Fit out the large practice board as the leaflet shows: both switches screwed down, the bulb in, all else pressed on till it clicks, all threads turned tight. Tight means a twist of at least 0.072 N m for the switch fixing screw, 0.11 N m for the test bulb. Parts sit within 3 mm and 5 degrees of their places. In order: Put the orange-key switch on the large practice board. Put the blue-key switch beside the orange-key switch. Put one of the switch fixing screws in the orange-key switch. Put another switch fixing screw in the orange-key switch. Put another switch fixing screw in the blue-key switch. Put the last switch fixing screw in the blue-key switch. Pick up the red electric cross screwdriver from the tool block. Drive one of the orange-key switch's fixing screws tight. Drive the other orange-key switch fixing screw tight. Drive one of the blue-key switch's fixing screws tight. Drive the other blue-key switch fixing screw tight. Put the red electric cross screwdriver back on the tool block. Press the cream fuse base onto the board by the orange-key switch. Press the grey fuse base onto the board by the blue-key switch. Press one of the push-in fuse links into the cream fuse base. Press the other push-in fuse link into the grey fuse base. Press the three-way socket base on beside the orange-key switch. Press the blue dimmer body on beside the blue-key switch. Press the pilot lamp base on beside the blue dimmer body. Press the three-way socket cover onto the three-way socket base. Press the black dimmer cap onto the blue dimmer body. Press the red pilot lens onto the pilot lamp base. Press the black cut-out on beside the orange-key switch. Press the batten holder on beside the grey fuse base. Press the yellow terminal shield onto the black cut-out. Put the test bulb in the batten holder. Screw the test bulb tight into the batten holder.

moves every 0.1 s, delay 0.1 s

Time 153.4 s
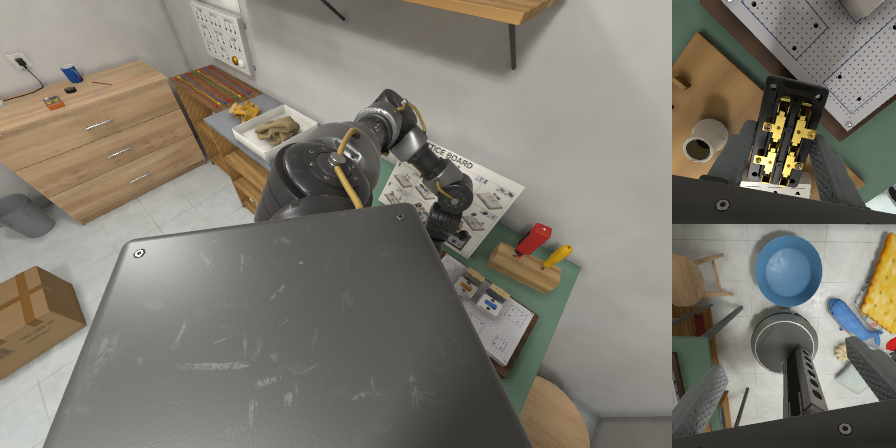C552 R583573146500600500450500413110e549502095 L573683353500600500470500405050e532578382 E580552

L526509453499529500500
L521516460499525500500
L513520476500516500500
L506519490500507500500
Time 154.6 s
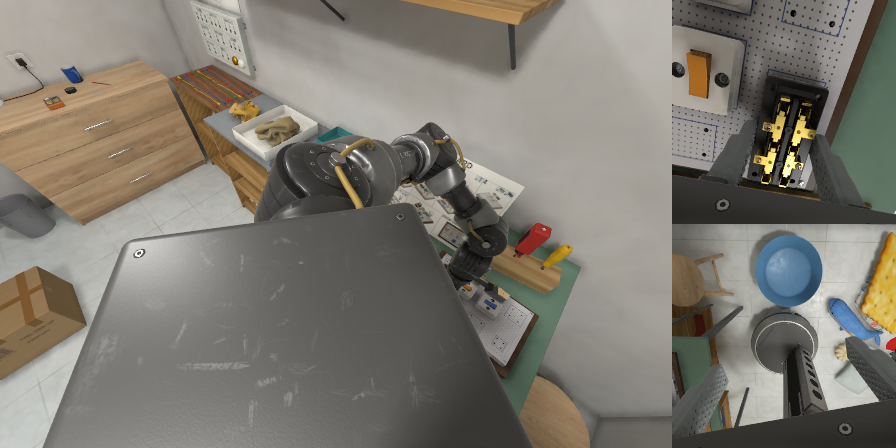C552 R583573146499600500450500413110e549503095 L585692331500600500429500430050e550587367 E580552

L500505499501501500500
L500506499
L501505500
L500505500
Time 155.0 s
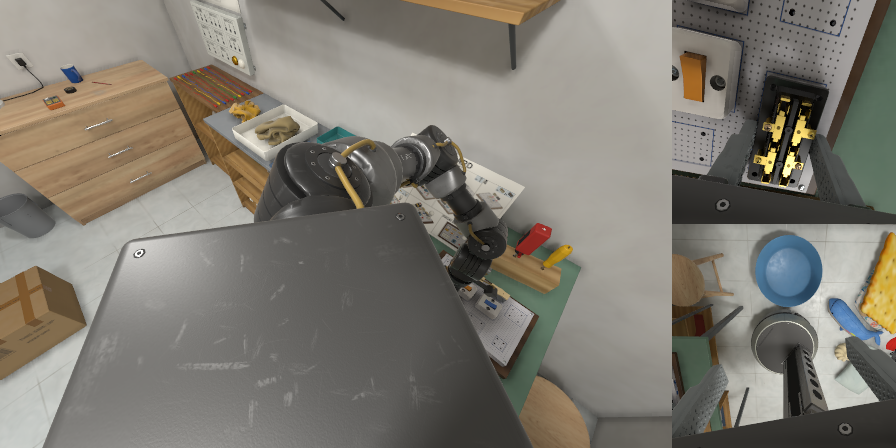C552 R583573146499600500450500413110e549503095 L585694331500600501428500431050e551588366 E580552

L500505500
L500506500
L500507500
L500509500
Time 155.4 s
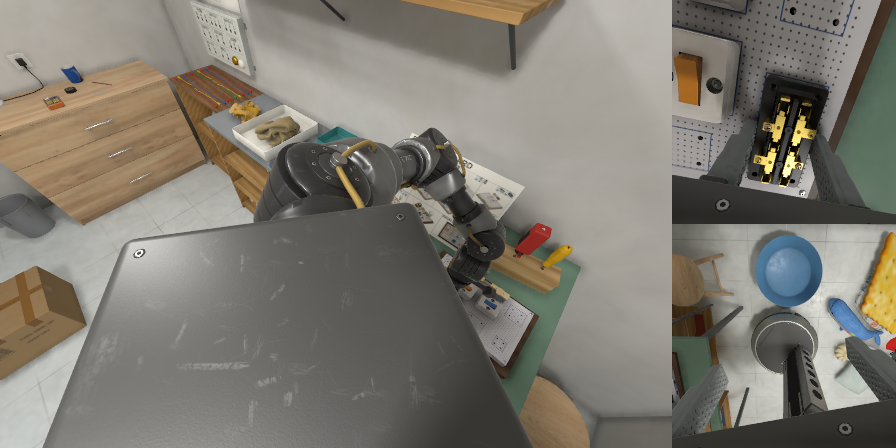C552 R583573146500600500450500413110e549503095 L585695331500600501428500431050e551589366 E580552

L500511500
L500514500
L501501501
hold
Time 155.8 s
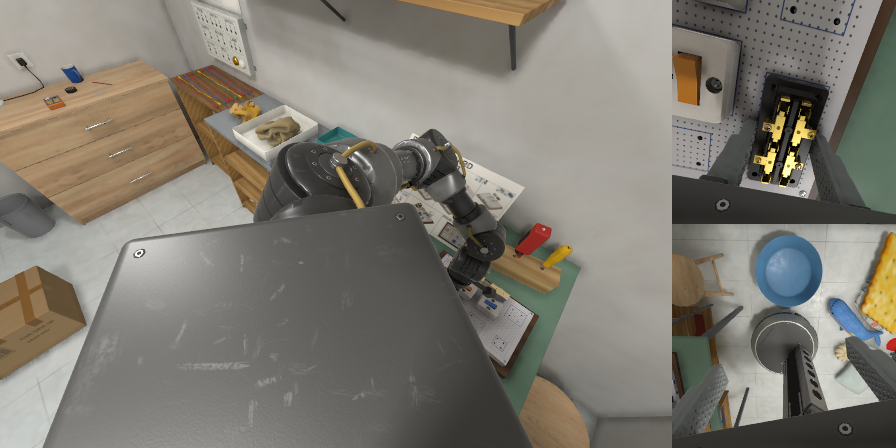C552 R583573147500600500450500413110e550503095 L586696332500600501428501431050e552589366 E580552

hold
L501500500
hold
hold
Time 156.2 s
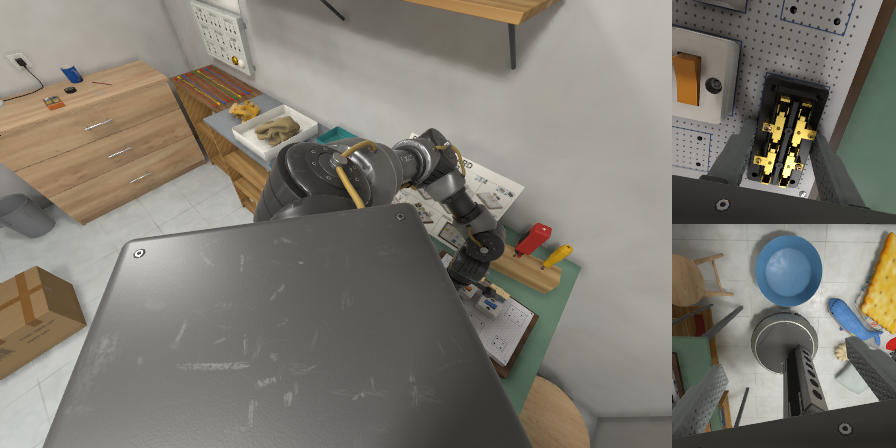C552 R583573146499600500450500413110e549502095 L585696331500600501428501431050e551589366 E580552

L500499500
L500498500
hold
hold
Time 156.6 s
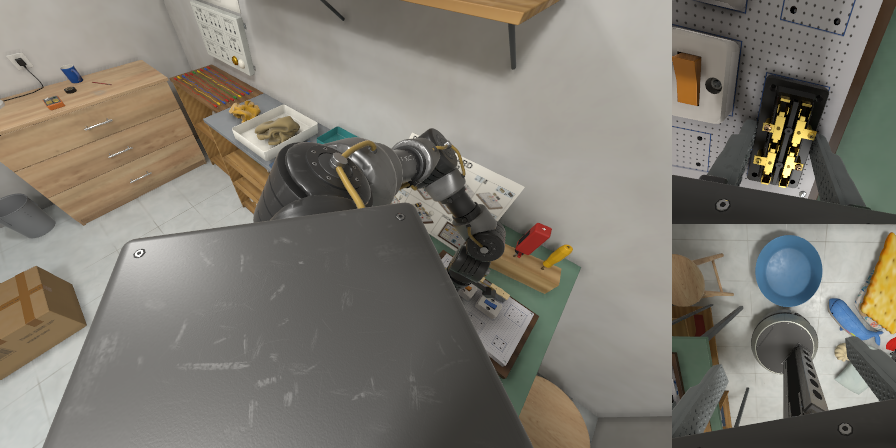C552 R583573146499600500450500413110e549502095 L585696331500600501428501431050e551589365 E580552

L499499500500500500500
hold
hold
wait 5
L500499500500500500510
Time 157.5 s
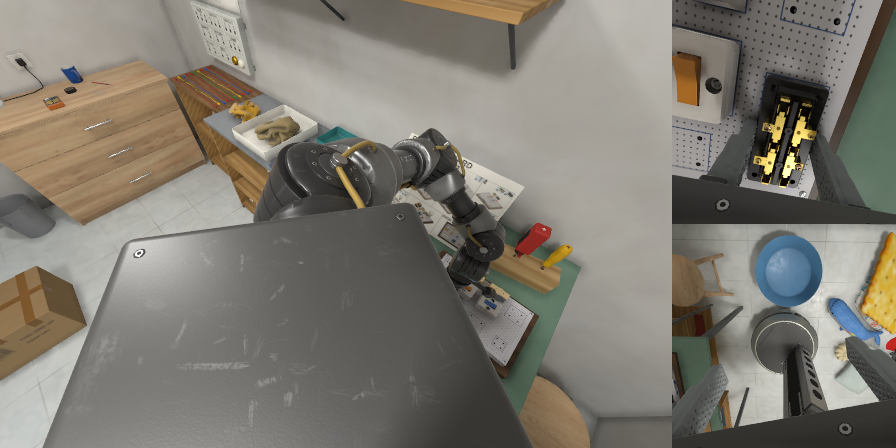C552 R583573146499600500450500413110e549502095 L585696331500600501428501431050e551589366 E580552

L500500500500500500506
hold
L500491500
L500477500499500500500
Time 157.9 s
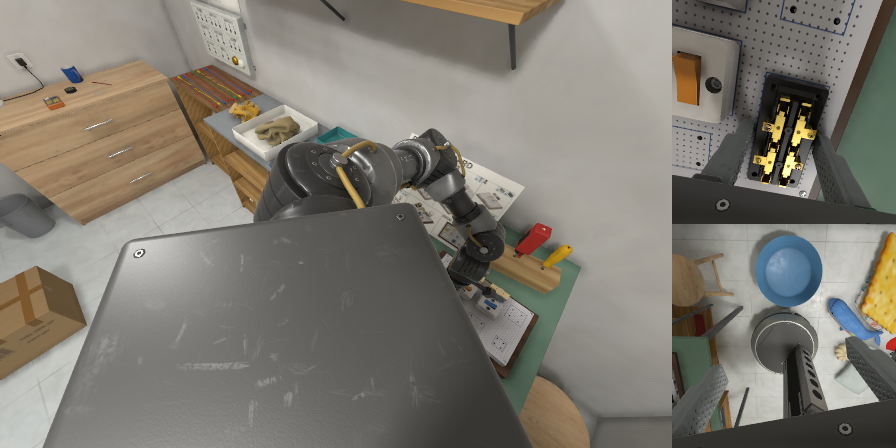C552 R583573146499600500450500413110e549503095 L585696331500600501428501431056e551589366 E580552

L489467506499495500500
L470467516500488500500
L454476525500483500500
L444488530500480500500
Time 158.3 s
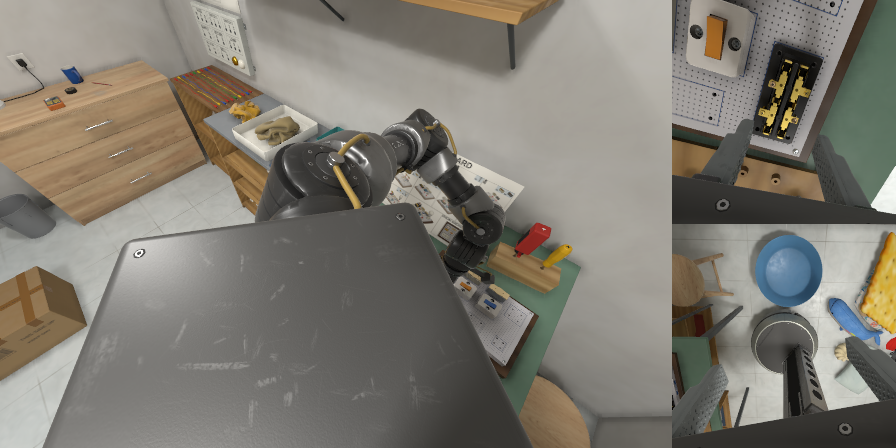C552 R583573146499600500450500413110e548503095 L577683335500600501436501423056e545582373 E580552

L440497532500478500500
L440499533500478500500
L442499532499478500500
L442499531500478500500
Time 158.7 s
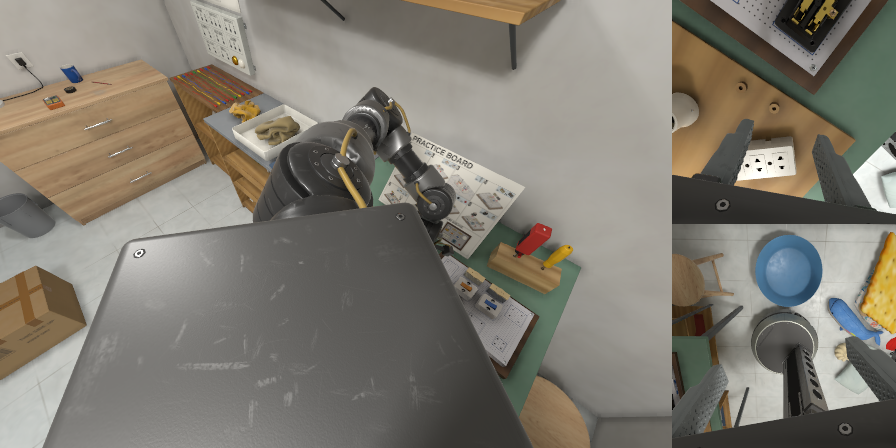C552 R583573146499600500450500413110e549503095 L553681348500600501463501407056e523577385 E580552

L442499530500478500500
L442500531500479500500
L441500532499478500500
L441499532499478500500
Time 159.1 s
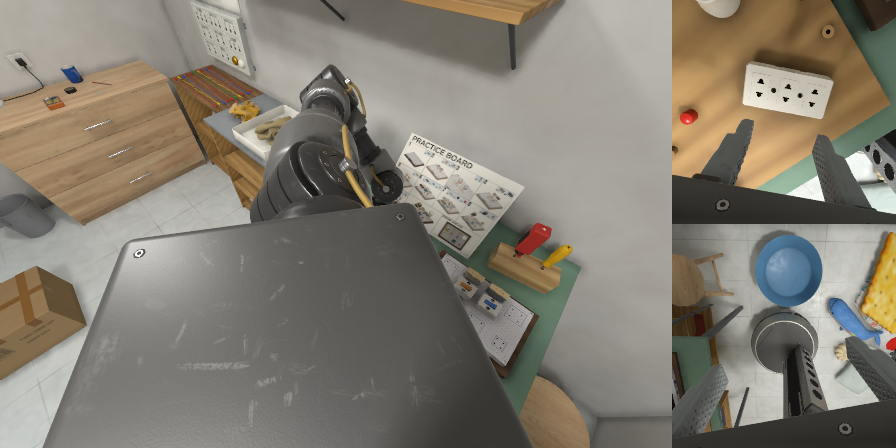C552 R583573146499600500450500413110e549503095 L528681362500600501494501400056e498569392 E580552

L442499532500479500500
L441500532500478500500
L445505529500479500500
L451512526500482500500
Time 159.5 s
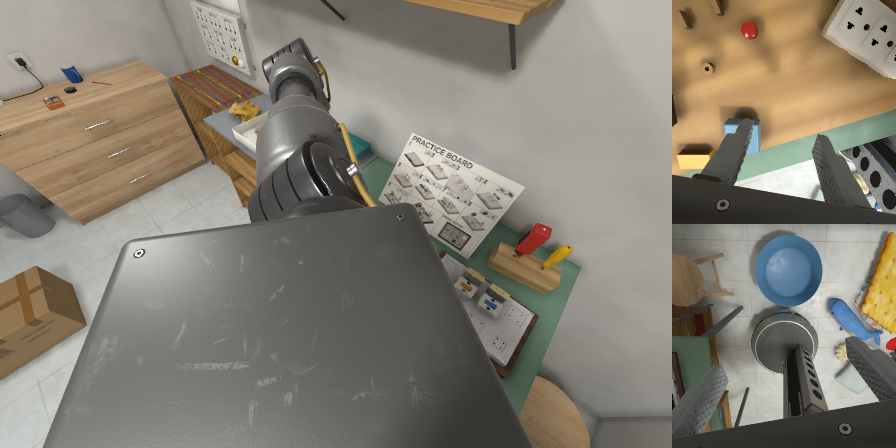C552 R583573146499600500450500413110e549503095 L504681375500600500526500403056e481557392 E580552

L465518519500487500500
L481520511500493500500
L494516504
hold
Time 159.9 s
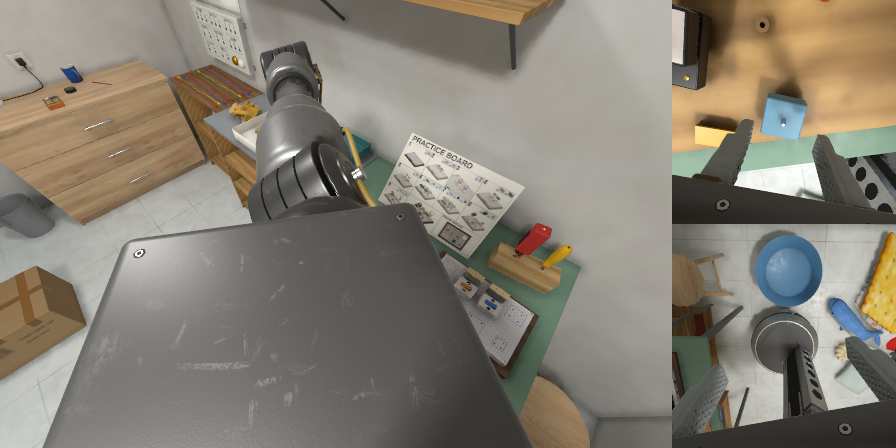C552 R583573146500600500450500413110e549503095 L492688382500600500541500409056e479557392 E580552

hold
hold
L500500499
hold
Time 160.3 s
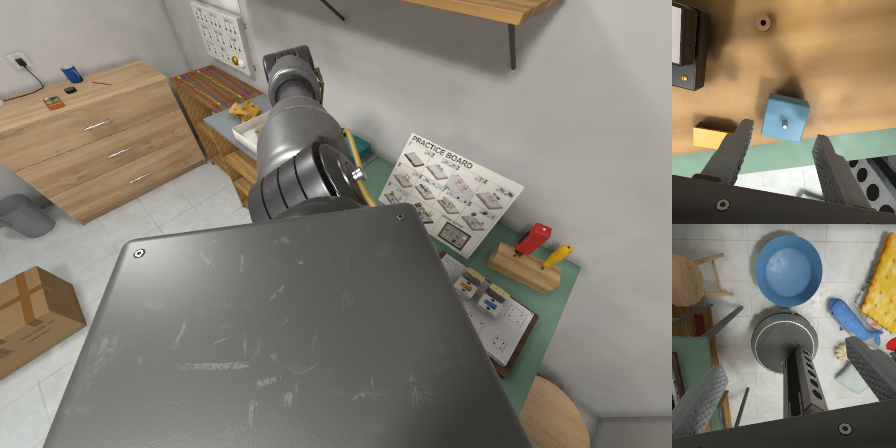C552 R583573146499600500450500413110e549503095 L491689382500600500541500409056e480558392 E580552

hold
L501501500
hold
hold
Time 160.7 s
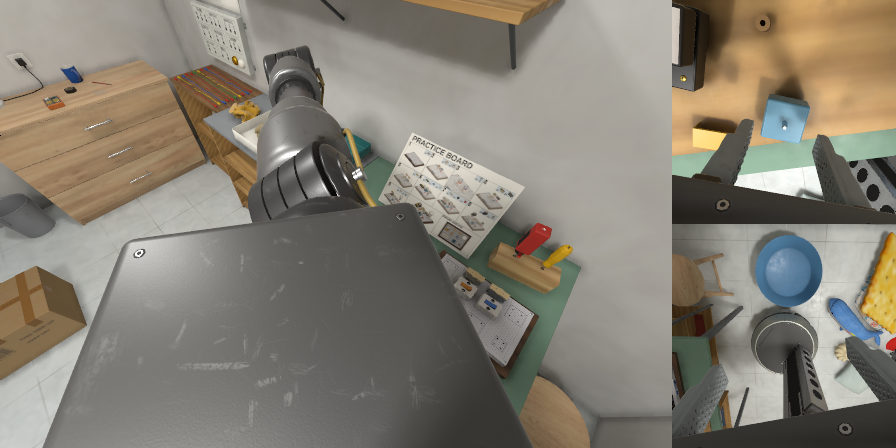C552 R583573146499600500450500413110e549503095 L491690382500600500541500409056e480558392 E580552

L500501500
L500508500500499500500
L500516500
L501521500
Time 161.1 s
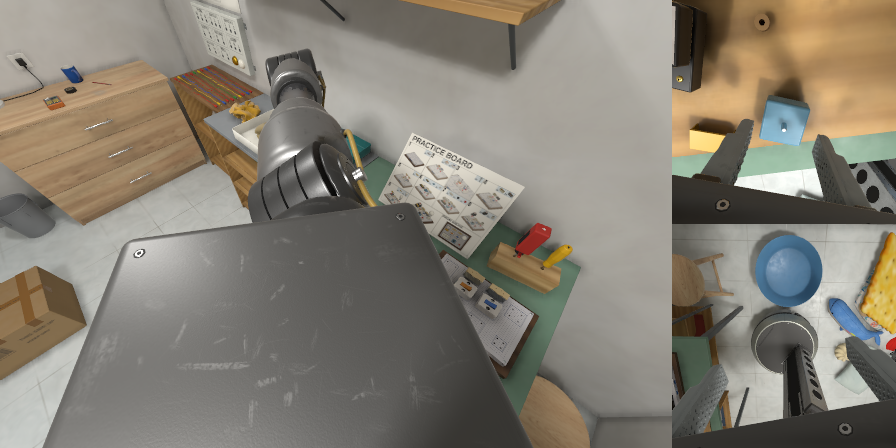C552 R583573146500600500450500413110e549503095 L492692382500600500541500409056e481560392 E580552

L501521500
L500517500e512516499
L499512500
hold
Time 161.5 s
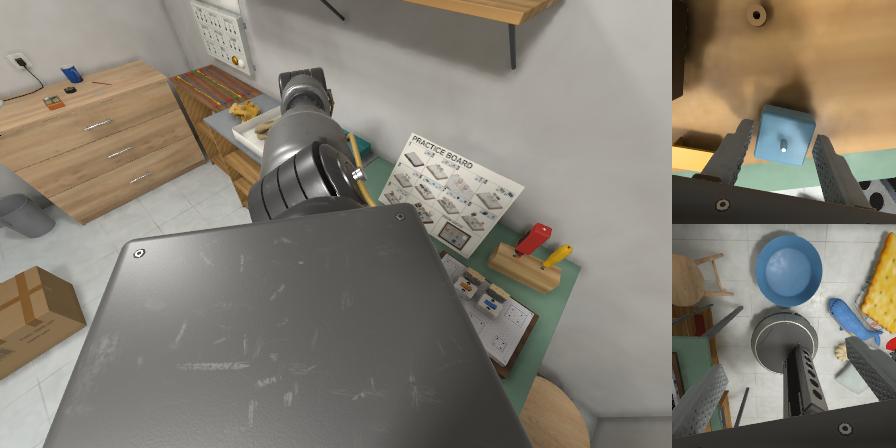C552 R583573146499600500450500413110e549503095 L491700382500600500541500409056e485567391 E580552

hold
L500500500
L500500500500500500460
L501500500500500500460
L500500500500500500460
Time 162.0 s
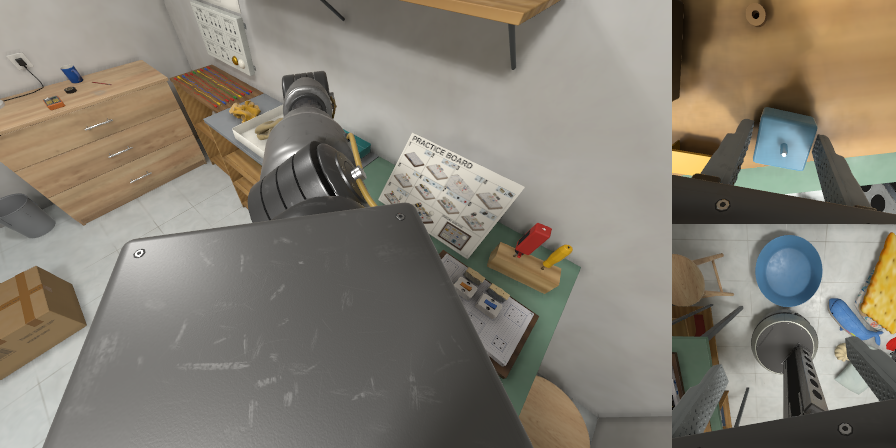C552 R583573146499600500450500413110e549503095 L491701382500600500541500409055e487569391 E580552

L500500500500500500490
L500500500500500500490
L500500500500500500490
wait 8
L501487499
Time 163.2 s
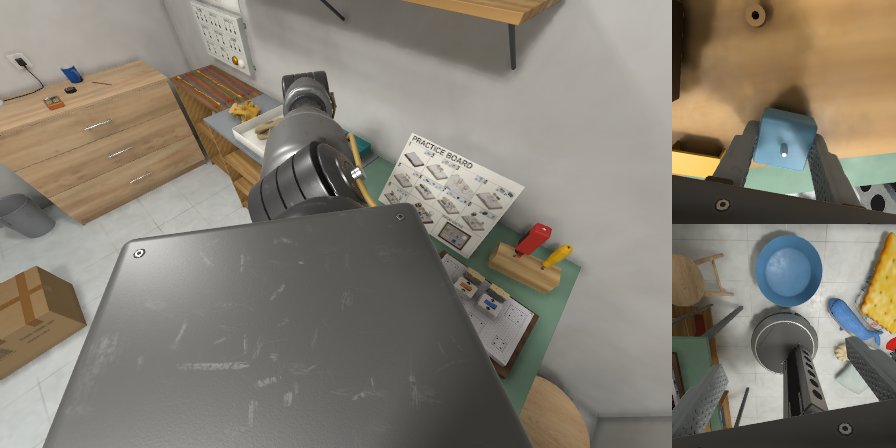C552 R583573146499600500450500413110e549503095 L492701382500600500541500409045e487569391 E580552

L505475497
L521471487500498500500
L538475475500496500500
L550483468500496500500
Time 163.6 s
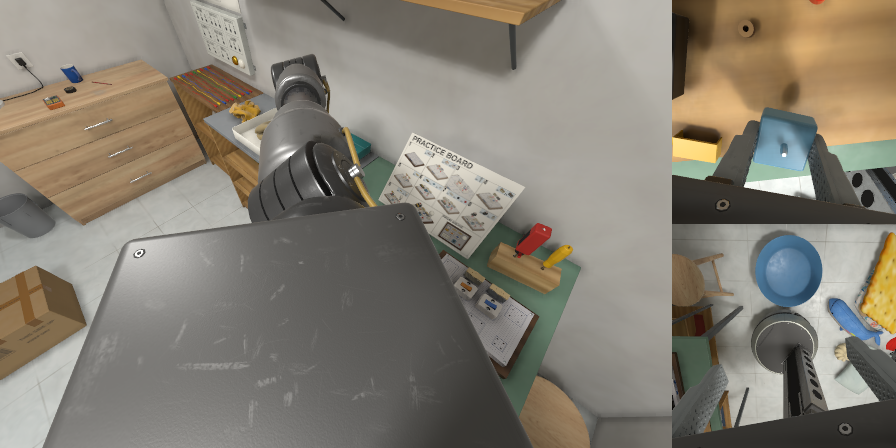C552 R583573146500600500450500413110e549503095 L497691378500600500543500410045e483562392 E580552

L555491466500496500500
L557496465500495501500
L557496465500495501500
L556496465500495500500e547522495
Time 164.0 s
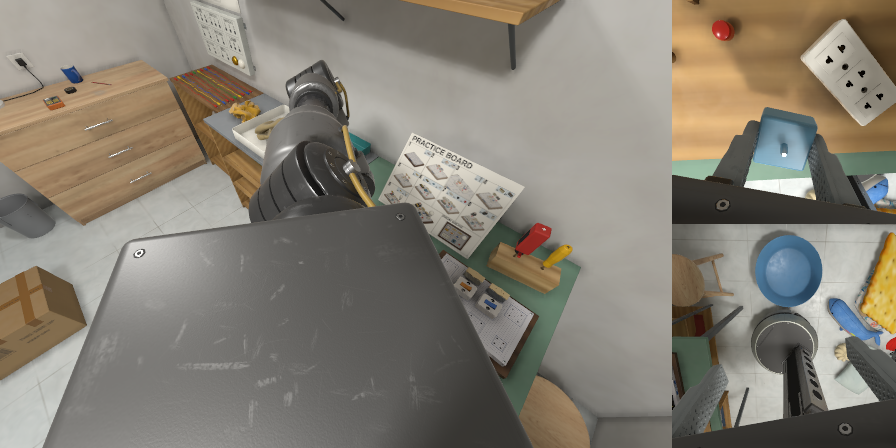C552 R583573146499600500450500413110e549502095 L520687364500600500549500413045e491566392 E580552

L556496464500495500500
L556497465500495500500
L556497465500495500500
L557497464500495500500
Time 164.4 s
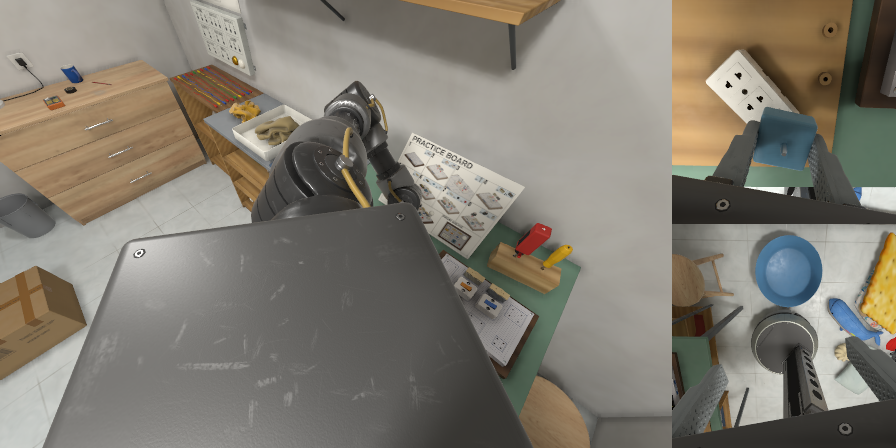C552 R583573146500600500450500413110e549502095 L543686349500600500555500417045e512575389 E580552

L555496465500496500500
L555496465500496500500
L555496465500495500500
L556496464500495500500e554505466
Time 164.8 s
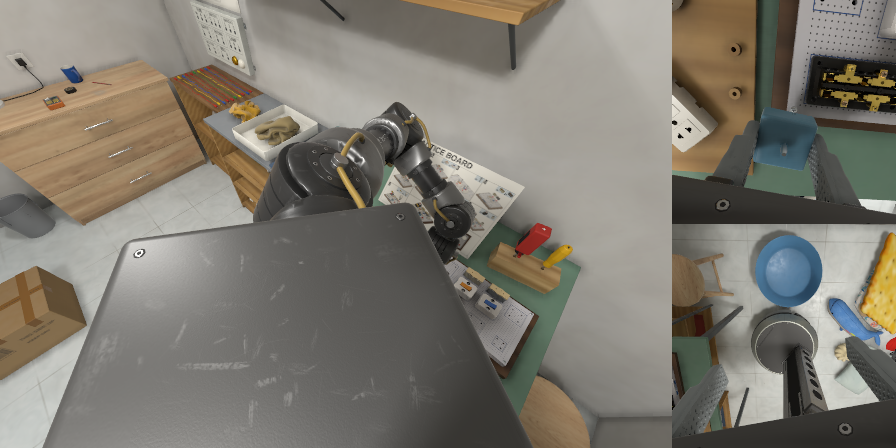C552 R583573146500600500450500413110e549502095 L567684334500600500561500421045e534582379 E580552

L555496465500495500500
L556497465501495500500
L554500466501496500500
L549506469500496500500
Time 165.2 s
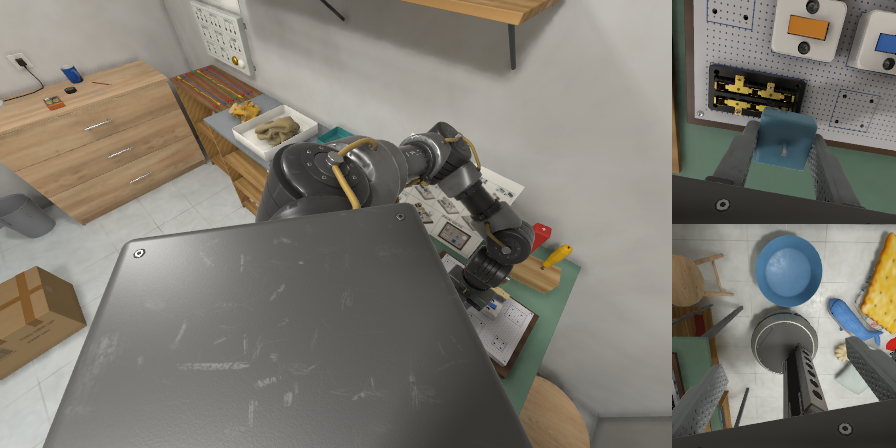C552 R583573146500600500450500413110e549503095 L590683320499600500567500425045e556584364 E580552

L540513474500496499500
L525518484
L511518494
L502512500
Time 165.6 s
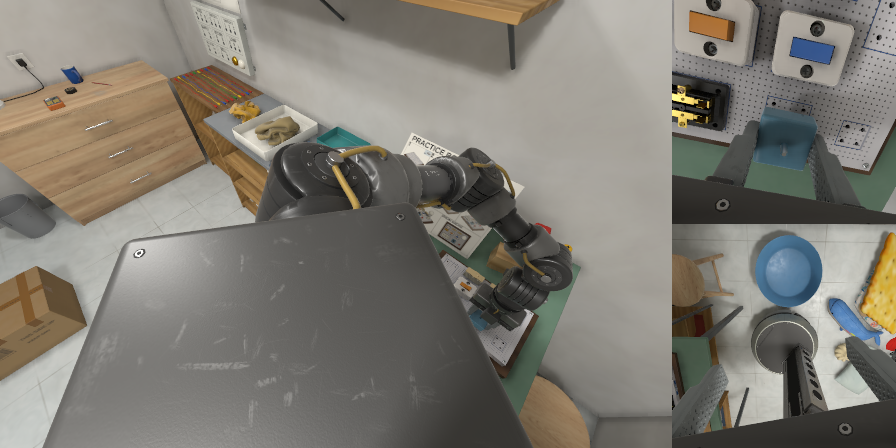C552 R583573146499600500450500413110e548503095 L605689311499600500570501428045e567588348 E580552

hold
hold
hold
hold
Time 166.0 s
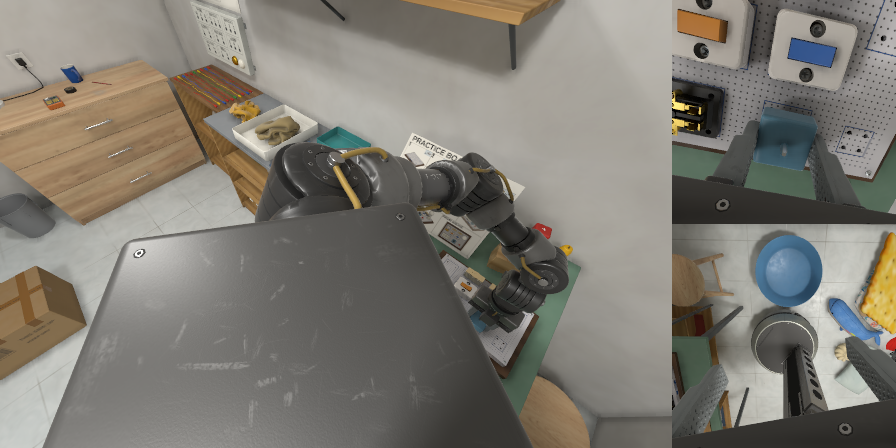C552 R583573146500600500450500413110e549503095 L605691310500600500569500428045e568590346 E580552

L499502500
L499504501
L499505501
L500505501
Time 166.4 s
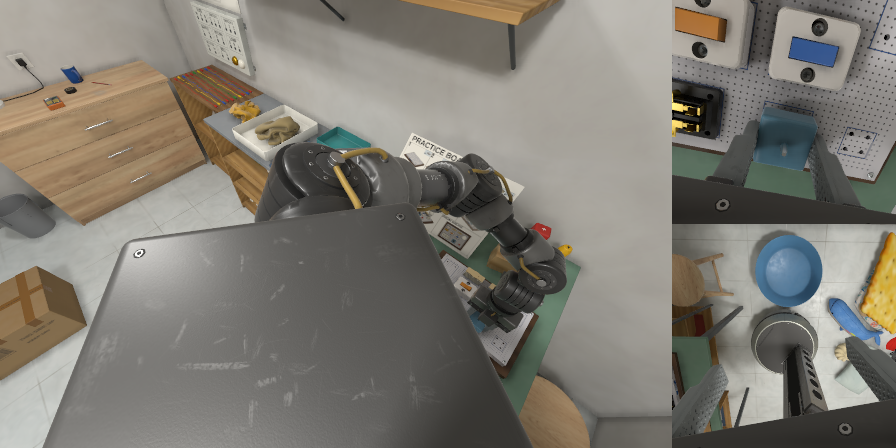C552 R583573146499600500450500413110e549503095 L605692311500600500569500428045e567591346 E580552

L500506500
L500506500
L500505500
L500505501
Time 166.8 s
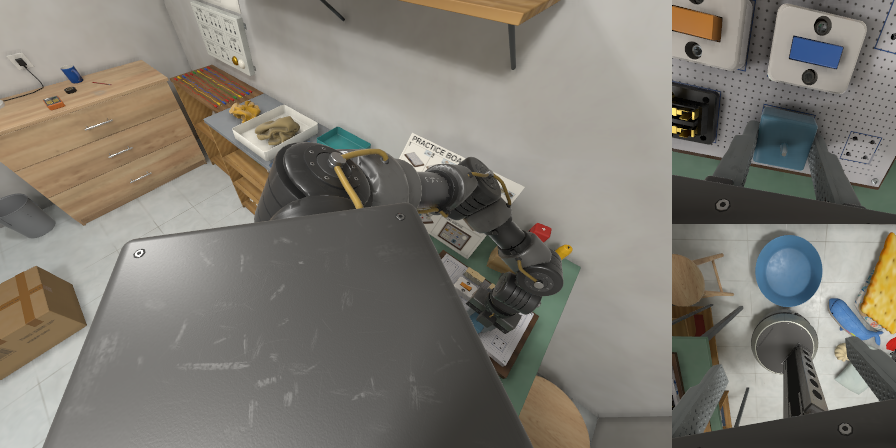C552 R583573146499600500450500413110e549503095 L605694311500600500569500428045e567592346 E580552

L500507501
L500509501
L500511501
L500513501
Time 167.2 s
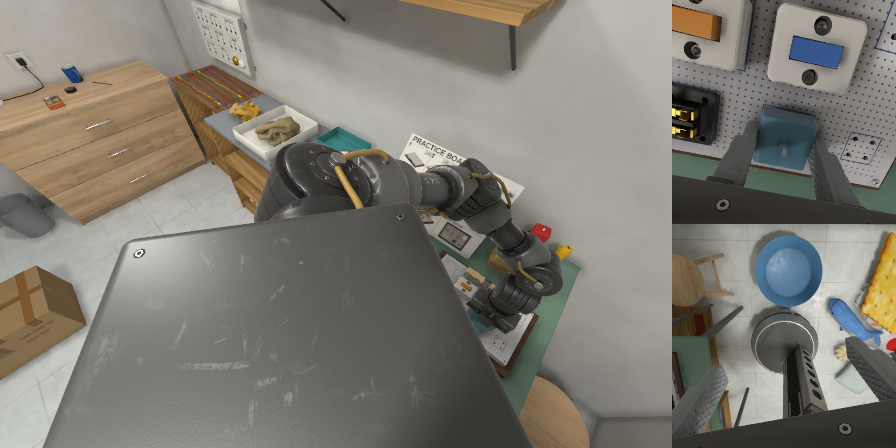C552 R583573146500600500450500413110e550503095 L606695311500600500569500428045e568592346 E580552

L500515501
L501501501
hold
hold
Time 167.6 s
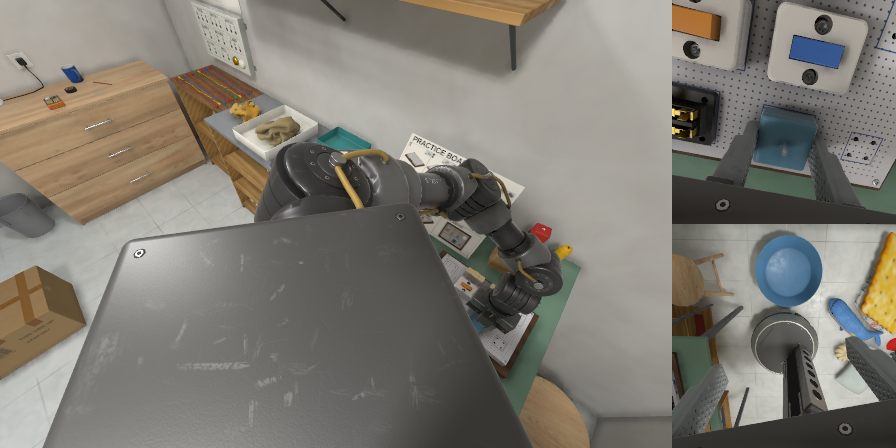C552 R583573146500600500450500413110e549503095 L605695311500600500569500428045e568592345 E580552

hold
hold
hold
L500500501
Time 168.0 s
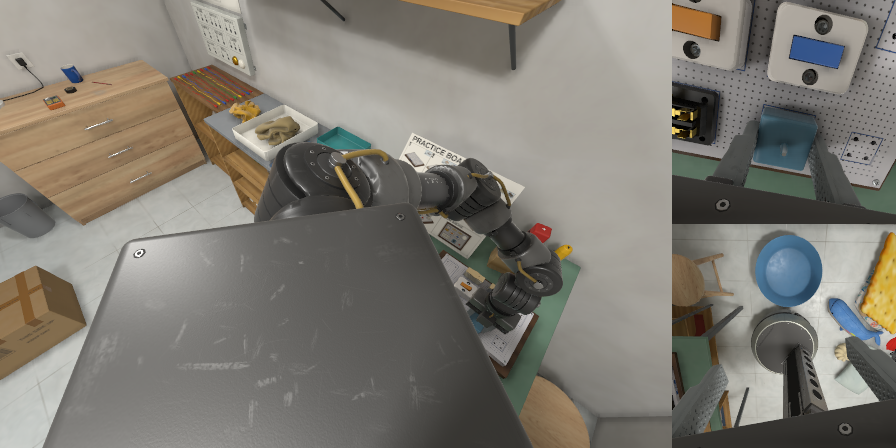C552 R583573146500600500450500413110e549503095 L605695311500600500569500428045e568592346 E580552

L500499501
hold
hold
L500499501501500500510
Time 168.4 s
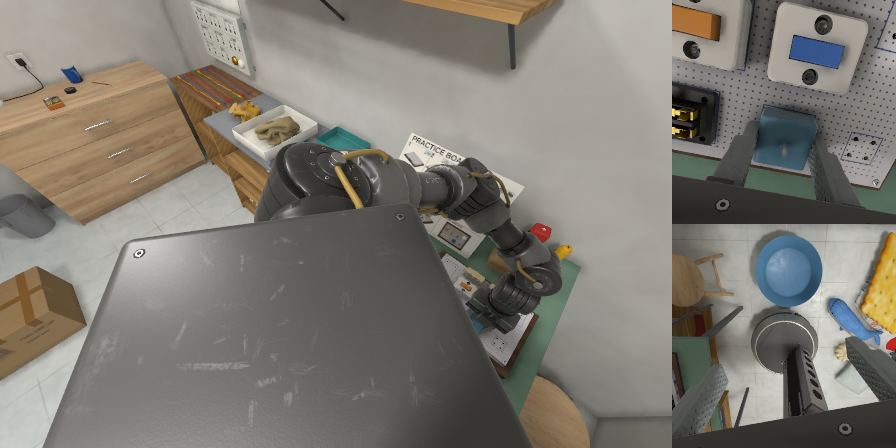C552 R583573146499600500450500413110e549503095 L605695311500600500569500428045e567592346 E580552

L500499501501500500507
hold
L500499500500500500500
L500498499
